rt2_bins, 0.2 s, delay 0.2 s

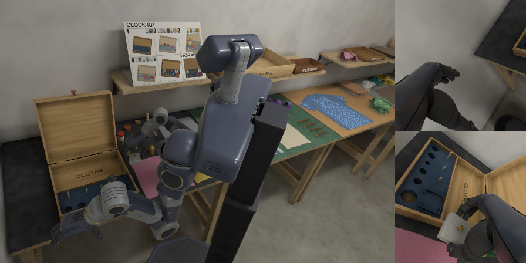R 400 -81 114, 0 0 -100, 77 64 -1, 48, tips 15 14 124, 24 78 125, 7 78 125, -10 43 56, -22 42 51. L 309 382 195, 0 0 -100, -91 -42 0, 96, tips 15 12 123, 21 -106 124, 4 -106 125, -13 -107 122, -28 -104 102. Base. Camera -90 742 996, 21 -78 -59, -92 -36 15

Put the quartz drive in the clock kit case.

0 131 157 120 128 128 145 166 128 128 128 128 128 128 128 128 128 128 128 128 128 128 128 128 128 128 128 128 128 0 128 128 128 128 128 128 128 128 128 128 128 128 128 128 128 128 128 128
